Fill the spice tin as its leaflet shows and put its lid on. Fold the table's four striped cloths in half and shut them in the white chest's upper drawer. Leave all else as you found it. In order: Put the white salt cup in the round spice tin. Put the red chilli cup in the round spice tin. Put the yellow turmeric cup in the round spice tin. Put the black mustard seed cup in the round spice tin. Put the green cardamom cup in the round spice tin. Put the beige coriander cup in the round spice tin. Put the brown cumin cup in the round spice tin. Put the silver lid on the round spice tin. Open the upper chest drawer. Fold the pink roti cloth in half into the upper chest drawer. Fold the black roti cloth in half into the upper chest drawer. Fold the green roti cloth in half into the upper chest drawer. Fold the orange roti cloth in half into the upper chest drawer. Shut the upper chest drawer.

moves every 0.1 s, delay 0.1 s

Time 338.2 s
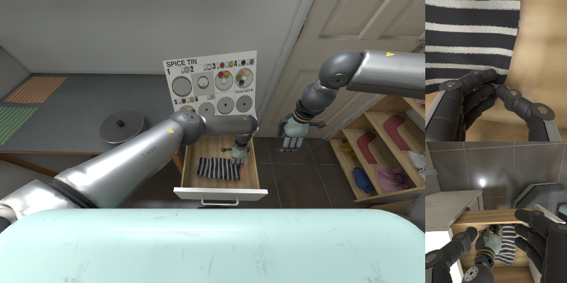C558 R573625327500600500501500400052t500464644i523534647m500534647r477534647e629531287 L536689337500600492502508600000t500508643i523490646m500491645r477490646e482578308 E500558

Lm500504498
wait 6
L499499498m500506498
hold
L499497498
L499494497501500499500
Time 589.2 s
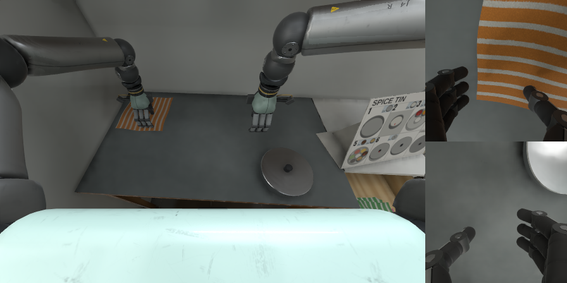C558 R545611341500600500501500400059t500461645i523537646m500538646r477537646e604513304 L422636369500599490499510599078t500549645i523453646m500453647r477453647e401533311 E500558

L502507499
L501507499
L501507499
L502507499
L502507500
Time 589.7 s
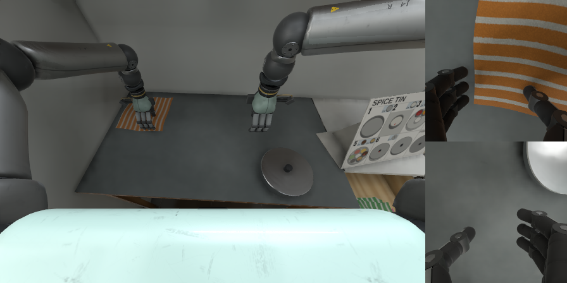C558 R545611341500600500501500400059t500461645i523537646m500538646r477537646e604513304 L423640369500599490499510599078t500549645i523453646m500453647r477453647e402536312 E500558

L501506500
L501504499
L501502499
Lt500501500
L500501498
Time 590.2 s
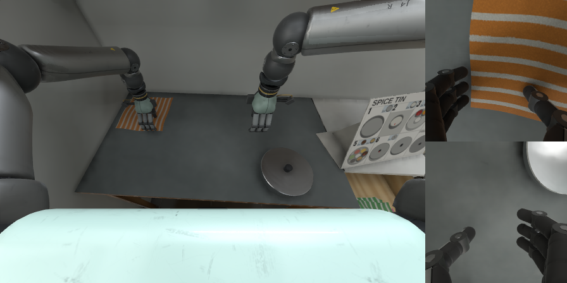C558 R545611342500600500501500400059t500461645i523537646m500538646r477537646e604513304 L423642370500600490499510600078t500548645i523453646m500453647r477453647e403537312 E500558

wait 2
Lt500502500
L501501498
L503501498
L504502497
L506502496
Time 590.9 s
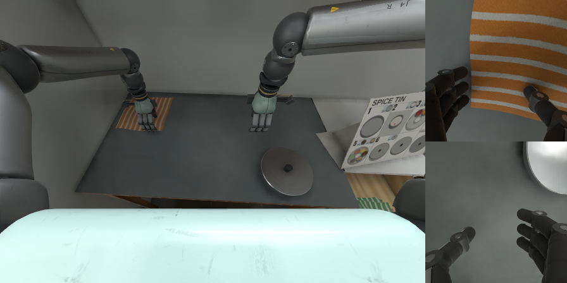C558 R545611342500600500501500400059t500461645i523537646m500538646r477537646e604513304 L424642369500600491498509600079t500550645i523453646m500453647r477453647e402537312 E500558

L508502495
L509502494
L509501494
L509501494t500499500
L508501494t500498500
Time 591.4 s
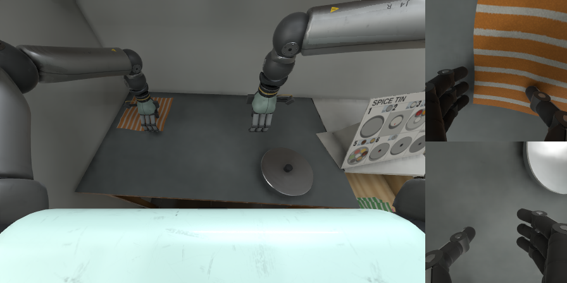C558 R545611342500600500501500400059t500461645i523537646m500538646r477537646e604513304 L427642368500600491498509600082t500552645i523453646m500453647r477453647e402537312 E500558

L508501494t500497500
L509501494t500496500
L509501494
L508501494t500496501
L508501494t500496501
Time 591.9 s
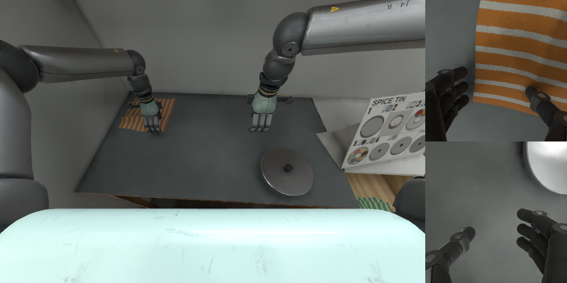C558 R545611342500600500501500400059t500461645i523537646m500538646r477537646e604513304 L431642366500600491498509600081t500551644i523453646m500453647r477453647e402537312 E500558

L508501494t500495501
L508501493
L508502493
L508502494
L508501494
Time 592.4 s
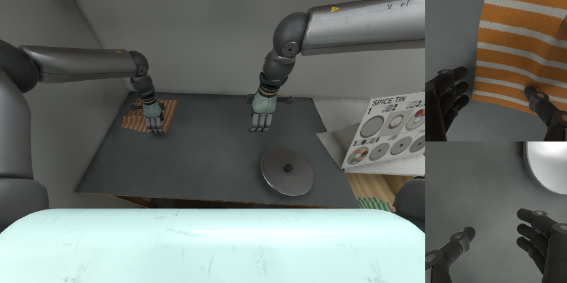C558 R545611342500600500501500400059t500461645i523537646m500538646r477537646e604513304 L435642364500600491498509600079t500550645i523453646m500453647r477453647e402537312 E500558

L508501494t500496500
L508502494
L508502493
L508501493
L508501493
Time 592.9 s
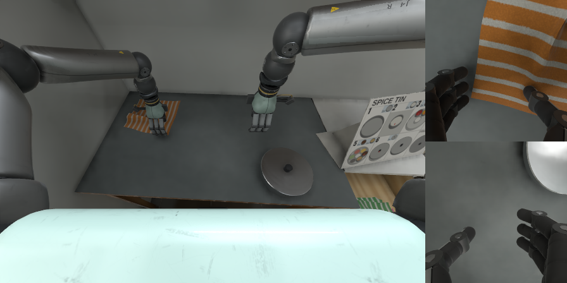C558 R545611342500600500501500400059t500461645i523537646m500538646r477537646e604513304 L438642362500600491498509600078t500548645i523453646m500453647r477453647e403537312 E500558

L508501494
L508501494
L508501494t500498500
L506501495
hold
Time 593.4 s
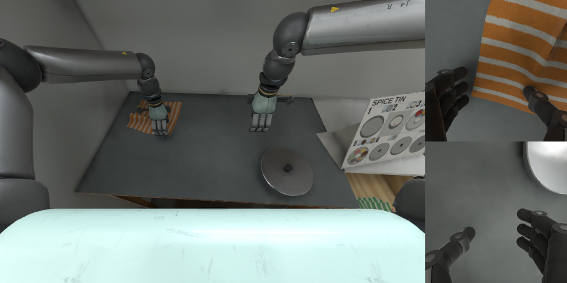C558 R545611342500600500501500400059t500461645i523537646m500538646r477537646e604513304 L442642360500600491498509600078t500548645i523453646m500453647r477453647e403537313 E500558

Lt500499501
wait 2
L501500498t500503500i500497500m500497500r500497500
L501497498t500507500i500493500m500493500r500493500
L501492498t500512499i500490500m500490500r500490500
L501486499t500514499i500489500m500489500r500489500
L500485500t500513500i500489500m500488500r500488500
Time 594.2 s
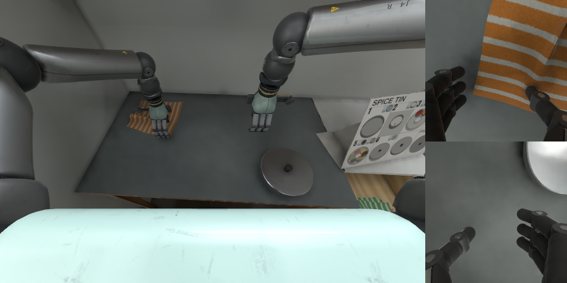C558 R545611341500600500501500400059t500461645i523537646m500538646r477537646e604513304 L442639360500600490499510600096t500558645i523444647m500444647r477444647e403535312 E500558

L499487502t500511500i500489500m500488500r500488500
L498492507501500500500t500511500i500489500m500488499r500489499
L497496511502501500500t500508501i500489500m500491500r500491500
L497498512m500494500r500494500
L497498513502501500500t500505500m500497500
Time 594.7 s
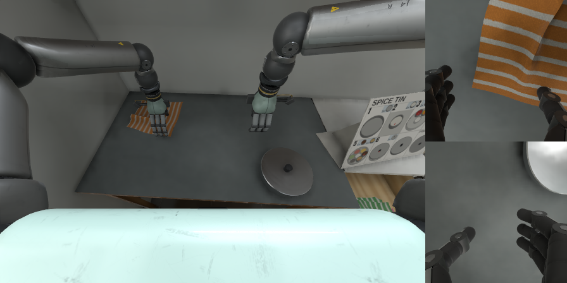C558 R545611342500600500501500400059t500461645i523537646m500538646r477537646e604513304 L441636364500600491500509600126t500572646i523426647m500427647r477427647e405534313 E500558

L497499512502501500500r500499500e509498504
L497499512502501500500
L497498512503501500500
L497499512
L497499512502500500500
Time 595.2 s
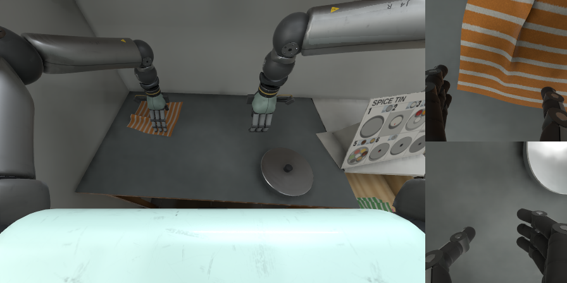C558 R545611341500600500501500400059t500461645i523537646m500538646r477537646e603513304 L440635371500600495501505600126t500576645i523426647m500426647r477426647e408533314 E500558

L497499513502500500500
L497498512502501500500
L498498511502501500500
L498499508502500500500
L498499505
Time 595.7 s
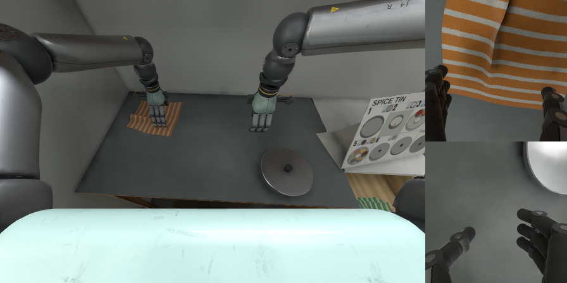C558 R545611341500600500501500400059t500461645i523537646m500538646r477537646e604513304 L438635378500600498502502600126t500576645i523426647m500426647r477426647e411534315 E500558

hold
hold
hold
L500500498
L500502498
L499505498501500500500
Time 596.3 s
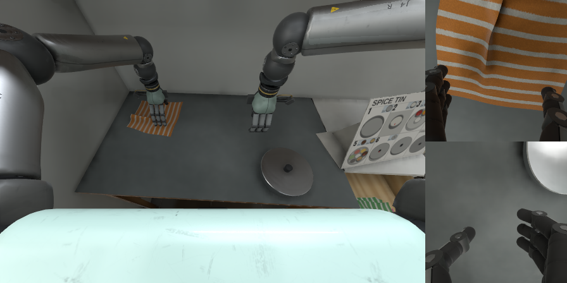C558 R545611341500600500501500400059t500461645i523537646m500538646r477537646e604513304 L438636379500600499502501600126t500576645i523426647m500426647r477426647e411535316 E500558

L498507498
L498508497
L498508497
L498508497
L499508497
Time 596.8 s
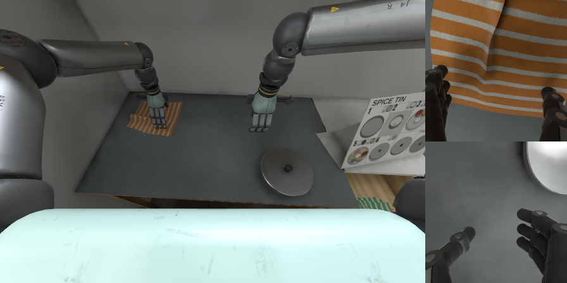C558 R545611341500600500501500400059t500461645i523537646m500538646r477537646e604513304 L436641378500600499502501600126t500576645i523426647m500426647r477426647e410537316 E500558

L499508497501501500500
L499507497
L499505497
L499503498
hold
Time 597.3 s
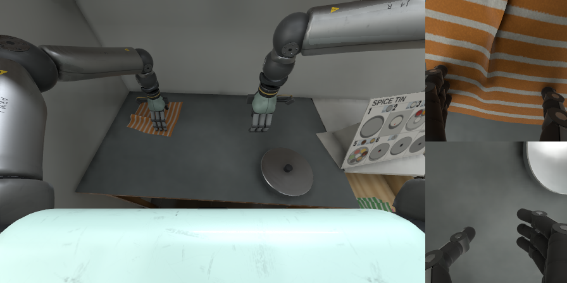C558 R545611342500600500501500400059t500461645i523537646m500538646r477537646e603513304 L436644378500600501503499600126t500576645i523426647m500426647r477426647e408539315 E500558

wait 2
L500502499
L501502499
L503502499i500501500
L506502499
L509502499
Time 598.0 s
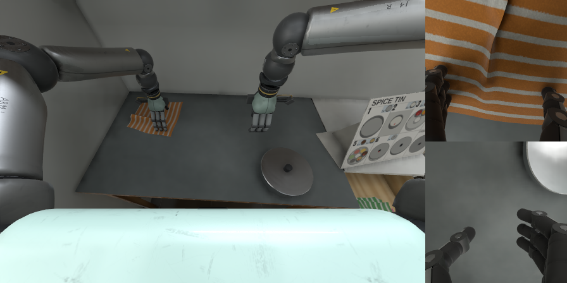C558 R545611342500600500501500400059t500461645i523537646m500538646r477537646e604513304 L437644378500600501502499600126t500576645i523426646m500426647r477426646e409539316 E500558

L511502499t500499500
L511502499500499500500
L510502498
L510502498
L511502499r500501501
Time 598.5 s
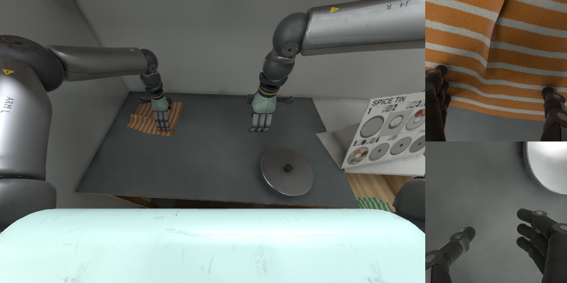C558 R545611342500600500501500400059t500461645i523537646m500538646r477537646e604513304 L441644378500600501502499600126t500576644i523426646m500425646r477425646e412539317 E500558

L511502499t500498501
L511502498m500502501r500502501
L511502498
L510502498i500502501r500503501
L511502499t500498501
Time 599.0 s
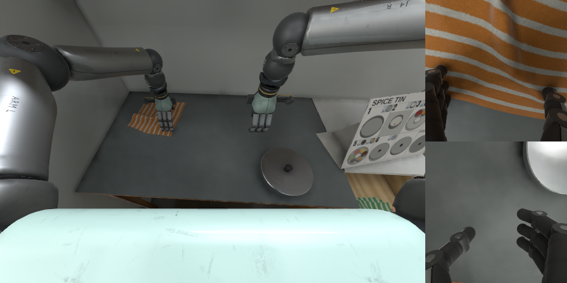C558 R545611342500600500501500400059t500461645i523537646m500538646r477537646e604513304 L445644378500600500502500600126t500576645i523425646m500425646r477425646e414540318 E500558

L511502499m500502501
L511502498t500498501
L511502498r500501500
L511502498
L511502498
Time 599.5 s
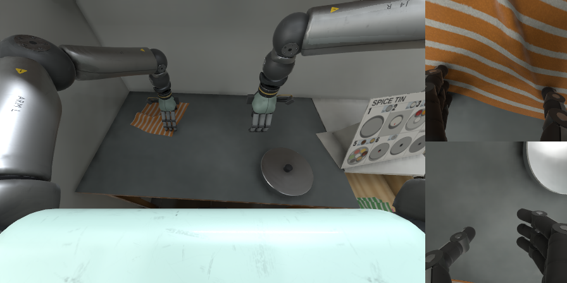C558 R545611342500600500501500400059t500461645i523537646m500538646r477537646e604513304 L450644378500600501501499600126t500576645i523426647m500426647r477427647e417540319 E500558

L511502499500499499500r500499500
L511502499
L511502499t500498501m500502501
L510502498
L510502498
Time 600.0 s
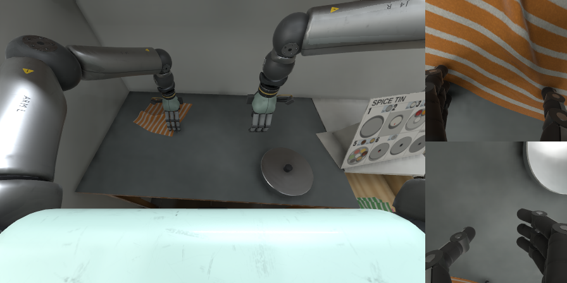C558 R545611342500600500501500400059t500461645i523537646m500538646r477537646e604513304 L454644378500600501500499600126t500576645i523426647m500427647r477426647e419540320 E500558

L508502499m500501500
L507502499
hold
hold
hold
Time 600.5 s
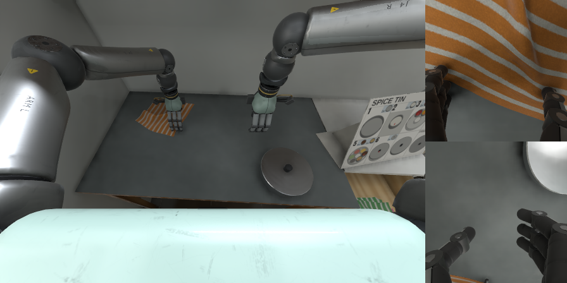C558 R545611342500600500501500400059t500461645i523537646m500538646r477537646e604513304 L456644378500600501500499600126t500576645i523426647m500427647r477426647e420541320 E500558

L503499498
L502496498499500500500m500500499
L501491499m500499500
L499485499499500500500i500500499
L498482496t500501500i500499500
L497484492498500500500
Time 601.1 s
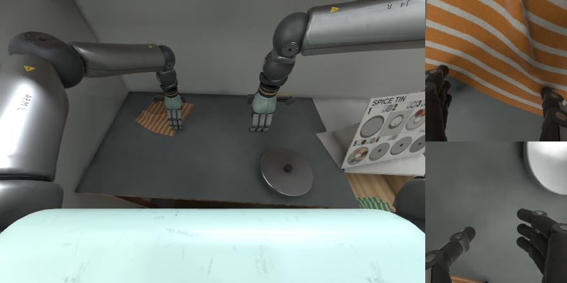C558 R545611341500600500501500400059t500461645i523537646m500538646r477537646e603513303 L456638377500600499500501600126t500575646i523427647m500426647r477426647e419538319 E500558

L494489483498500500500i500499500
L491494474498500500500e482492493
L489497470498500500500e478493491
L490497470498500500500e480494491
L491497470498499500500e480497491
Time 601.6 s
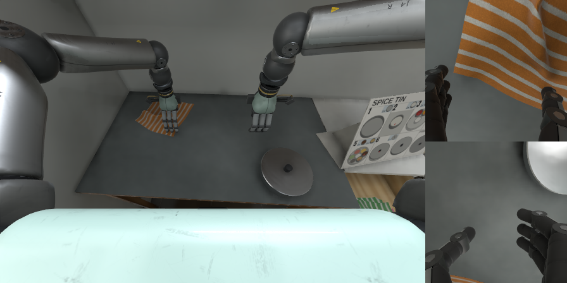C558 R545611341500600500501500400059t500461645i523537646m500538646r477537646e604513304 L452635365500600496500504600126t500576645i523426647m500426647r477426647e409533315 E500558

L491496470498499500500
L490497468497500500500
L490497468497500500500
L490496470
L491497470498499500500
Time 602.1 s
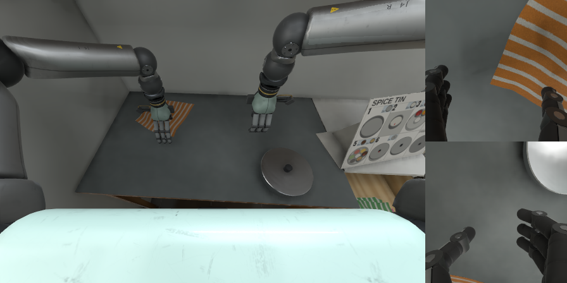C558 R545611341500600500501500400059t500461645i523537646m500538646r477537646e604513304 L447634350500600492499508600126t500576645i523426647m500426647r477426647e397532308 E500558

L492499474
L494501480498500500500
L496505488
L499509495
L500511498
